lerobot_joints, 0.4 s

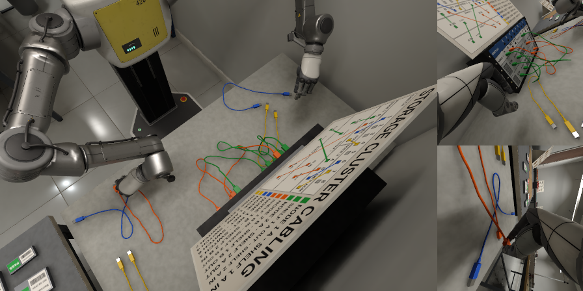R joints 86 55 -117 117 93 -101 138, 433 -366 69, -68 -17 -71, 25 -97 0, 5, tips 16 35 135, 17 63 137, 7 49 68, -11 47 61. L joints 97 86 -132 105 21 19 68, 623 348 192, 14 -21 -97, -66 71 -25, 11, tips 15 -31 134, 16 -70 135, 7 -47 80, -11 -43 71. Torso joints 693. Base. Camera 830 -220 941, -29 24 -93, 65 76 -1
{"right_j1.pos": 86.0, "right_j2.pos": 54.7, "right_j3.pos": -117.1, "right_j4.pos": 117.3, "right_j5.pos": 92.6, "right_j6.pos": -101.0, "right_j7.pos": 137.9, "right_grip.pos": 5, "right_thumb_x.pos": 15.9, "right_thumb_y.pos": 34.9, "right_thumb_z.pos": 134.9, "right_index_x.pos": 16.6, "right_index_y.pos": 63.1, "right_index_z.pos": 137.4, "right_middle_x.pos": 7.1, "right_middle_y.pos": 49.0, "right_middle_z.pos": 67.6, "right_ring_x.pos": -10.6, "right_ring_y.pos": 46.6, "right_ring_z.pos": 60.5, "left_j1.pos": 96.5, "left_j2.pos": 85.6, "left_j3.pos": -131.8, "left_j4.pos": 104.9, "left_j5.pos": 20.9, "left_j6.pos": 18.5, "left_j7.pos": 67.6, "left_grip.pos": 11, "left_thumb_x.pos": 15.3, "left_thumb_y.pos": -31.0, "left_thumb_z.pos": 134.2, "left_index_x.pos": 16.4, "left_index_y.pos": -70.2, "left_index_z.pos": 135.4, "left_middle_x.pos": 6.7, "left_middle_y.pos": -47.0, "left_middle_z.pos": 79.9, "left_ring_x.pos": -10.7, "left_ring_y.pos": -43.3, "left_ring_z.pos": 71.4, "t1.pos": 693.3, "forward.pos": 0.0, "left.pos": 0.0, "turn_left.pos": 0.0}

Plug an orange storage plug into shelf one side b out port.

{"right_j1.pos": 91.6, "right_j2.pos": 49.7, "right_j3.pos": -119.3, "right_j4.pos": 125.6, "right_j5.pos": 76.6, "right_j6.pos": -104.9, "right_j7.pos": 126.7, "right_grip.pos": 0, "right_thumb_x.pos": 19.9, "right_thumb_y.pos": 60.4, "right_thumb_z.pos": 125.9, "right_index_x.pos": 22.1, "right_index_y.pos": 35.0, "right_index_z.pos": 126.4, "right_middle_x.pos": 7.1, "right_middle_y.pos": 49.2, "right_middle_z.pos": 67.6, "right_ring_x.pos": -10.6, "right_ring_y.pos": 45.9, "right_ring_z.pos": 60.9, "left_j1.pos": 96.5, "left_j2.pos": 85.6, "left_j3.pos": -131.7, "left_j4.pos": 104.9, "left_j5.pos": 20.9, "left_j6.pos": 18.5, "left_j7.pos": 67.6, "left_grip.pos": 11, "left_thumb_x.pos": 15.0, "left_thumb_y.pos": -31.2, "left_thumb_z.pos": 134.2, "left_index_x.pos": 16.5, "left_index_y.pos": -69.8, "left_index_z.pos": 136.1, "left_middle_x.pos": 6.8, "left_middle_y.pos": -47.1, "left_middle_z.pos": 79.3, "left_ring_x.pos": -10.8, "left_ring_y.pos": -43.0, "left_ring_z.pos": 70.8, "t1.pos": 693.6, "forward.pos": 0.1, "left.pos": 0.0, "turn_left.pos": 0.0}
